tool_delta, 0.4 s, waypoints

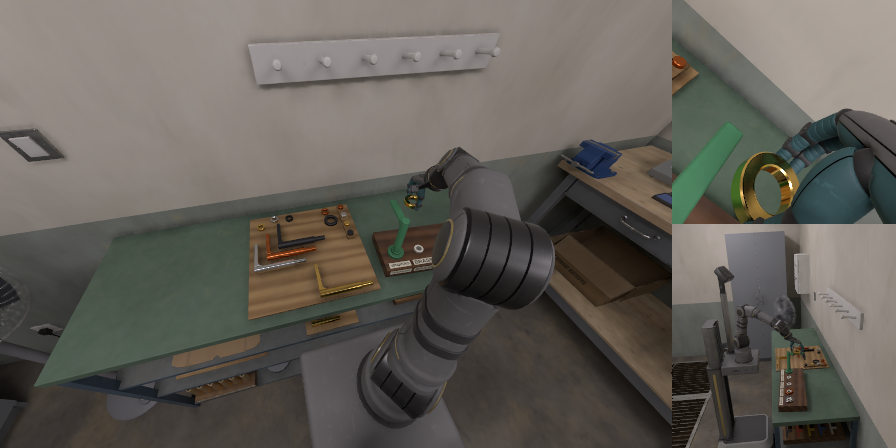R 240 458 524, 0 100 0, -8 0 100, 49, tips 13 7 105, 18 69 105, 3 68 105. Base. Camera 688, 0 73 68, 100 0 0

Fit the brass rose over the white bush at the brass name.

R460454608501500510486t501521497i500486498m501492498 B500500500
